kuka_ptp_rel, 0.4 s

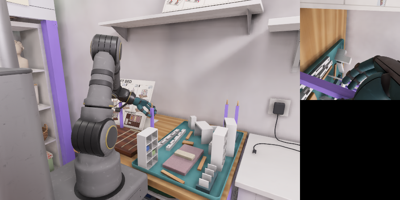R joints -16 20 21 113 -77 72 65, 465 70 138, -2 -78 -62, 100 -5 3, 25, tips 12 21 105, 21 58 105, 5 58 105. Torso joints 490. Base. Camera -252 -389 438, 81 53 -26, 54 -84 -2

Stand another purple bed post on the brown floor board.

PTP_REL {A1 1.98, A2 -8.03, A3 0.52, A4 -3.25, A5 5.35, A6 0.40, A7 -11.72}
GRIP(24.9)
